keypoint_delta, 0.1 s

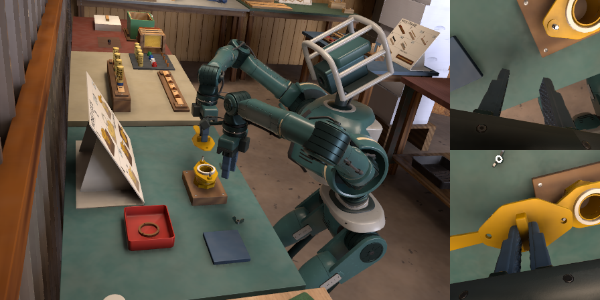R 8 646 1319, 1 100 0, 27 0 -96, 11. L 89 648 1122, 1 100 0, 39 0 92, 39. Base. Camera 787, 6 46 89, 99 -12 0

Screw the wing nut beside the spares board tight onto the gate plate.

R509501450503501488497500509 L526505460493500491508500510
